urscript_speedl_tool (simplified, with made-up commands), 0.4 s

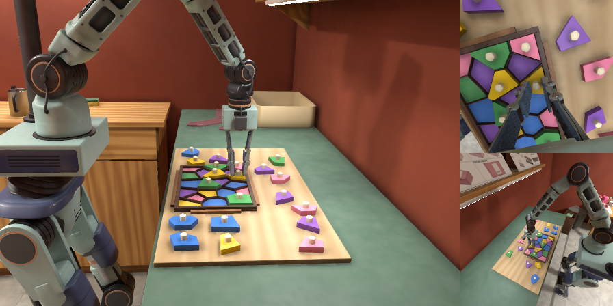R 33 422 1098, 1 100 1, 100 -1 7, 23. Base. Camera 477, 1 32 95, 100 -2 0

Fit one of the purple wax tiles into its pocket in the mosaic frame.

speedl(in_tool([0.051, 0.062, -0.089, 0.00, 0.00, -0.15]), a=5)
rq_move(193)
set_base([0.000, 0.000, 0.000])
